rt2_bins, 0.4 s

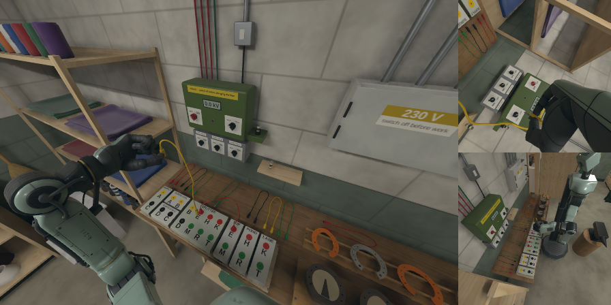R 429 -318 542, -62 -77 -17, 78 -63 0, 0, tips 23 43 128, 24 68 131, 8 54 76, -13 52 67. Base. Head -62 38. Camera 70 -76 839, 37 -70 -62, -88 -47 0

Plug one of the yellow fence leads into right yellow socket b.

0 101 151 128 127 128 100 255 128 128 128 128 128 129 128 128 128 128 128 128 128 128 128 128 128
